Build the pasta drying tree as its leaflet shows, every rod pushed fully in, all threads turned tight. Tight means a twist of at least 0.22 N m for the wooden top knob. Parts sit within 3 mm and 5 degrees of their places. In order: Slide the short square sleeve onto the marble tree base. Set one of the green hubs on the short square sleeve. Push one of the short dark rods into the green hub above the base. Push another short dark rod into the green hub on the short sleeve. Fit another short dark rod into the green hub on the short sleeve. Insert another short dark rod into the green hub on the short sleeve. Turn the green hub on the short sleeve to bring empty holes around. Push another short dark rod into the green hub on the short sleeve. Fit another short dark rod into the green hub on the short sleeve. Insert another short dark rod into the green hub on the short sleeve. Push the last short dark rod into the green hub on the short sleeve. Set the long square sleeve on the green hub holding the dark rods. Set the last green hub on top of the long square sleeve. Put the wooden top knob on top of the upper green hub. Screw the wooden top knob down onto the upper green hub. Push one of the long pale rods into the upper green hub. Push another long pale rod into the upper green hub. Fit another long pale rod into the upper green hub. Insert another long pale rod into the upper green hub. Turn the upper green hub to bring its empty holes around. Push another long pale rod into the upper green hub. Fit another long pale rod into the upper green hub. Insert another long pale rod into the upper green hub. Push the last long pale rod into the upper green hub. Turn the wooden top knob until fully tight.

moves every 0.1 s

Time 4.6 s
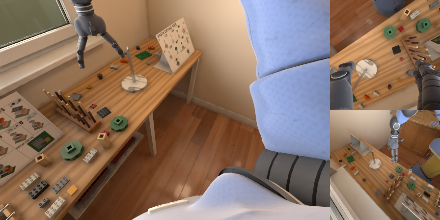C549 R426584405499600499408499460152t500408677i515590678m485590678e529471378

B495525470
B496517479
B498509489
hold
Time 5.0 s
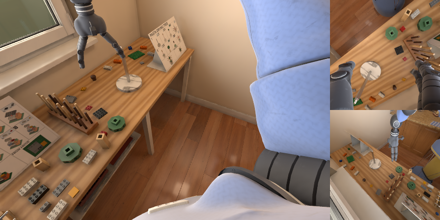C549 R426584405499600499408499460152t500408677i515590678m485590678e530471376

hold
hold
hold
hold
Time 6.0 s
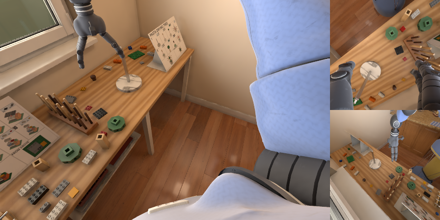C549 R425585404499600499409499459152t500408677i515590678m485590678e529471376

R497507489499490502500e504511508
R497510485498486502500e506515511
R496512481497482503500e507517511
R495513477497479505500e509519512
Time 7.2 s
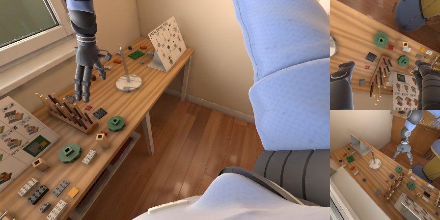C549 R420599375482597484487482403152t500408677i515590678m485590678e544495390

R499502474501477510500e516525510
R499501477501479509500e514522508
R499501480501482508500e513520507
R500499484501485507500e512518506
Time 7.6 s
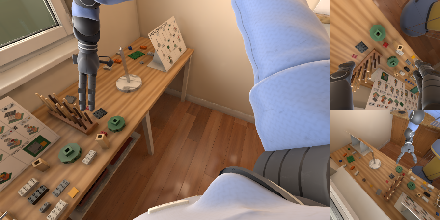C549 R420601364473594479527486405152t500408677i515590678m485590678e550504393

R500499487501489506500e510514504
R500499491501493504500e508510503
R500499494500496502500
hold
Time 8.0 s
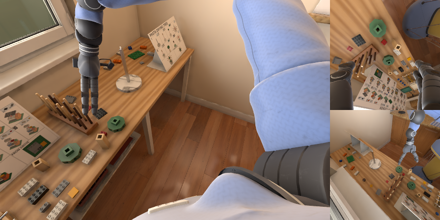C549 R420601360470592476539489409152t500408677i515590678m485590678e552508394

R499499499500500500500
hold
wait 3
R500498497
hold
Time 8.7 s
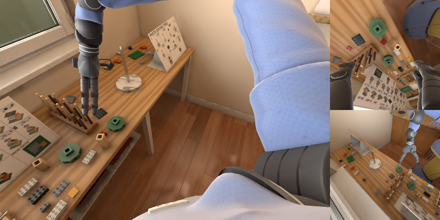C549 R420600360470592476539489409152t500408677i515590678m485590678e552508394

R499498498
hold
hold
R494502494500499500500t500501500i500499500m500499500
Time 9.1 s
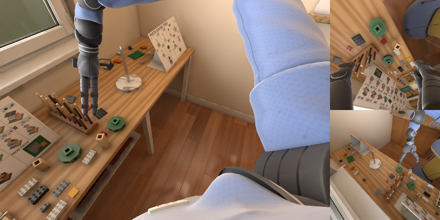C549 R420600360470592476539489409152t500408677i515590678m485590678e552507394

R488505489500498501500t500510500i500490500m500490500
R480509483501496501500t500512500i500488500m500488500
R473513477501494502500t500511499i500489499m500489499
R466518471501493502500t500508499i500490499m500490499e462511501
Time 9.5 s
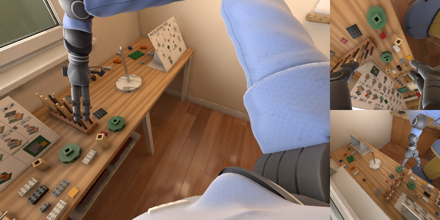C549 R410606352470592475546491412133t500421677i515577678m485577678e543510395

R461520468501492503500t500507500i500489500m500489500e458512500
R459521466501492503500t500506500i500488500m500488500e455515499
R459522465500492503500t500506500i500488500m500488500e454518497
R458522465501492504500t500507500i500488500m500488500e454518495
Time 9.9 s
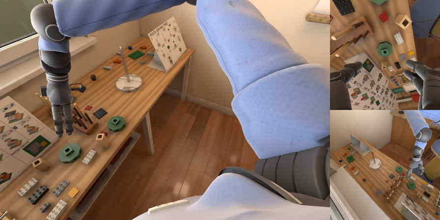C549 R392615337470591472557493418111t500429677i515562678m485562678e522515394

R458522465501491504500t500508500i500488500m500488500e453520493
R458521465501491504500t500508500i500488500m500488500e454519491
R459522466501492504500t500509500i500488500m500488500e455519489
R462522468501493504500t500509500i500488500m500488500e458519488
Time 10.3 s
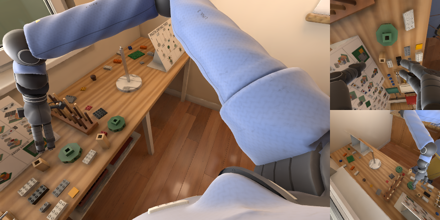C549 R374625323470590469568497426086t500439677i515548678m485548678e500523389

R466522472501494504500t500510500i500488500m500488500e463519488
R474524477500496503500t500510500i500495500m500495500e472520491
R483524484500498502500t500510500i500495500m500495500e481519494
R490520490t500512500i500496500m500496500e489517497
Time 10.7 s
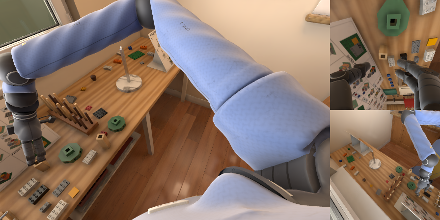C549 R364636314469589467572499430066t500451677i515540678m485540678e487530385

R495516494t500512500e494515499
R497510497t500503500i500497500m500497500
R498505497t500508498i500491498m500491498
R499501498t500502500i500498500m500498500
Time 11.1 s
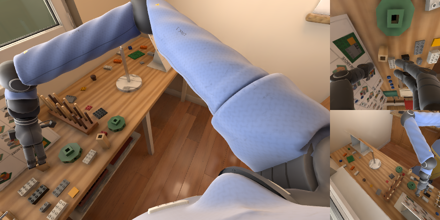C549 R363640313468589467572500430050t500461676i515533677m485533677e485534384

Rt500509498i500495499m500495499
Rt500500501i500504501m500504501
hold
hold
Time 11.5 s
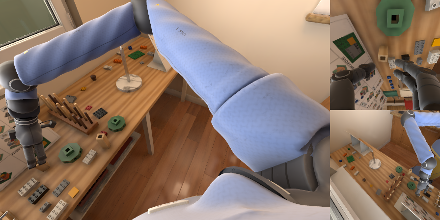C549 R363640313468589467571500430051t500463677i515536678m485536678e485534384

hold
hold
R499507502
R498515504
R495522501
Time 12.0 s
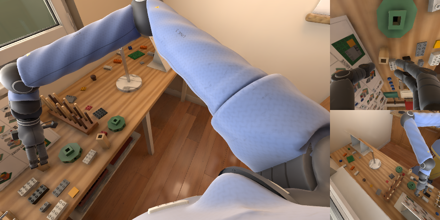C549 R362643314468589467571500430051t500462677i515536678m485536678e484536384

R494525497
R494523494
R495516495
R497510496
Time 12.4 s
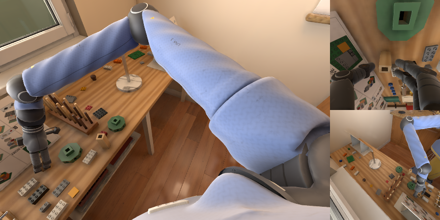C549 R360653313468589467572500430051t500462677i515536678m485536678e481543383

R499505497
R500502498
R500500499
hold
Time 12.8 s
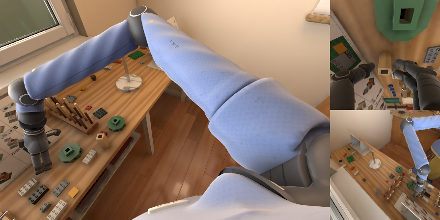C549 R360655312468589467571500430051t500462677i515536678m485536678e481544383

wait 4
Rt500505500i500495500m500495500
hold
Rt500505500i500495500m500495500
Rt500505500i500495500m500495500
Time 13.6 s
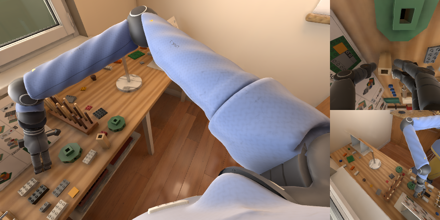C549 R360655312468589467571500430043t500467677i515532678m485532678e481544383

Rt500505500i500495500m500495500
Rt500505500i500495500m500495500
Rt500505500i500495500m500495500
Rt500505500i500495500m500495500
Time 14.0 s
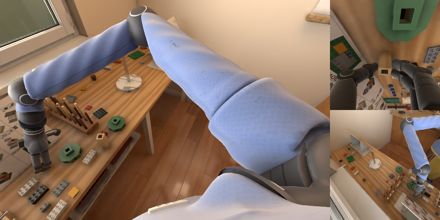C549 R360655312468589467571500430031t500473677i515526678m485526678e481544383

Rt500501500i500495500m500495500
Rt500505498i500497499m500497499
Rt500513495i500491497m500491497
Rt500522491i500486494m500486494
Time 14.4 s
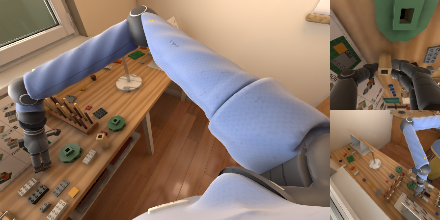C549 R360655312468589467571500430027t500474676i515524678m485524678e481544383

Rt500523491i500484494m500484494
Ri500483494m500483494
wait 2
R500490499
R500480499
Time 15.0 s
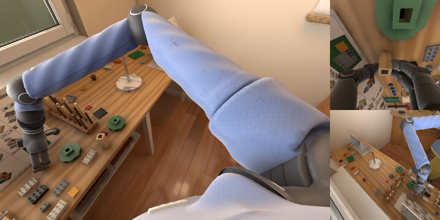C549 R360652312468589467571500430026t500475676i515524678m485524678e481543383

R502470503500501500500e506479502
R504462508500502499500
R510457520501505499500
R516458531501507498500
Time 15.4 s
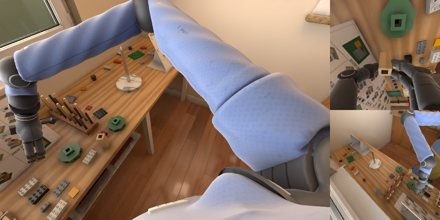C549 R362638317467589469568500427026t500475676i515524678m485524678e486533385

R519461540501508498500
R520465543501510498500
R522466544500510498500e536478510
R522467545501510498500e535477508
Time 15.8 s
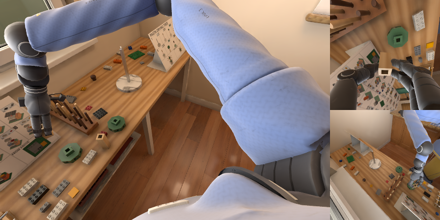C549 R371622336465590475558499418026t500475676i515524678m485524678e501522389

R522469546501511498500e535480507
R522469545501511498500
R522470547501511498500
R522471547501511499500
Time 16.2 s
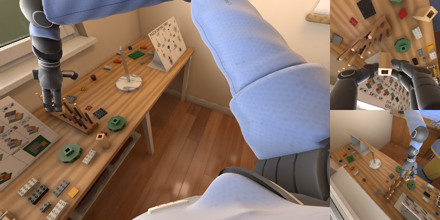C549 R381609357464591482543499410026t500475676i515524678m485524678e517513392

R523472547501511499500
R523473547501511499500e530485501
R523474548501511499500
R523474548501511499500
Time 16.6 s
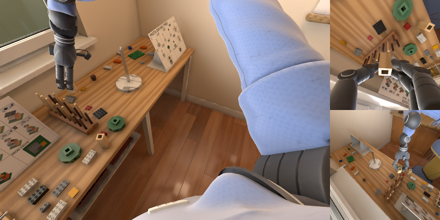C549 R393596381462592489525499403026t500475676i515524678m485524678e531507393

R523476548501511499500
R523477548501511500500
R523478549501512500500e524492499
R525479550501512500500e522492498
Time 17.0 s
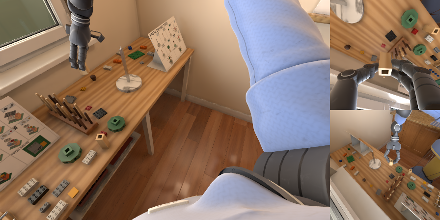C549 R403587404461592497508500400026t500475676i515524678m485524678e543503393

R524479549501512500500e521494498
R524480550501512501500e519497499
R524482550501512501500e517498499
R525483551501512501500e515498499
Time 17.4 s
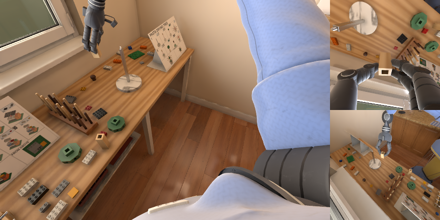C549 R413579424459591503492500400026t500475676i515524678m485524678e552500392

R524484551501512501500
R524484550501512502500
R523487548501512502500
R522489546501511501500
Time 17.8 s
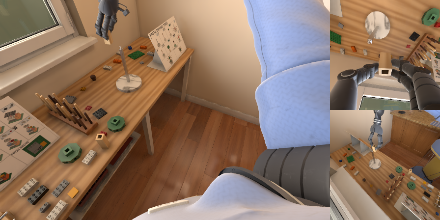C549 R424573447458590510474499403026t500475676i515524678m485524678e558500391

R519494538501509501500
R514500529502507501500
R508509516502505501500e503506502
R502514505e501508503
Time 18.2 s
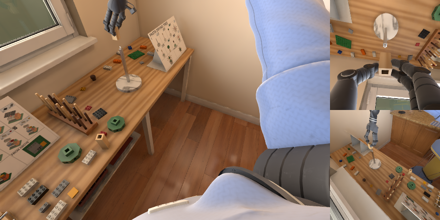C549 R431575461458589516464500407026t500475676i515524678m485524678e560502392

R500511499
R499505499
hold
R500499498
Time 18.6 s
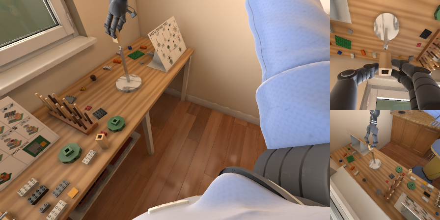C549 R431578461458589516464500407026t500475676i515524678m485524678e561504392

R500499498
hold
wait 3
R500499498
R501502498499500500500
